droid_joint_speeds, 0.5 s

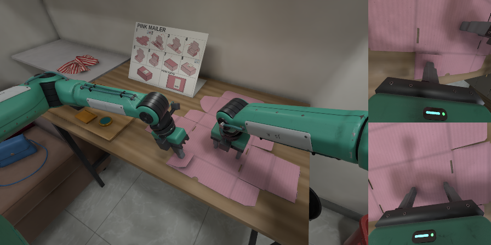R joints 107 23 -124 98 -90 57 -106, 627 -103 16, 21 0 -98, -2 -100 0, 73. L joints 74 34 -83 114 74 -72 78, 518 26 24, 11 -35 -93, -4 -94 35, 0. Torso joints 516. Base. Camera 228 -169 523, 61 38 -70, 53 -85 0

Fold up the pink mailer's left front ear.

[0.00, 0.00, 0.00, 0.00, 0.00, 0.00, 0.00, 0.33, 0.00, 0.00, 0.00, 0.00, 0.00, 0.00, 0.00, 1.00, 0.000, 0.000, 0.000, 0.000]
